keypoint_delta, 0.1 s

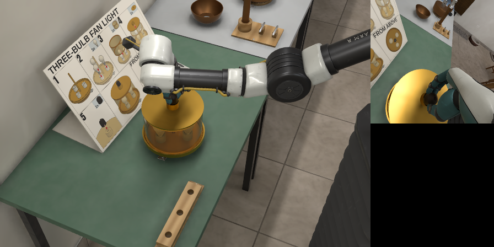R -47 934 933, -11 99 -13, 60 17 78, 18, tips 6 29 124, 23 58 124, 6 64 125, -10 43 56, -22 42 51. Base. Camera 1115, -1 75 66, 100 1 0

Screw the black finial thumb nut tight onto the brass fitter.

R502500502497499494502501501t498498500i500501500m500502500r500500500l501499501 B500500500
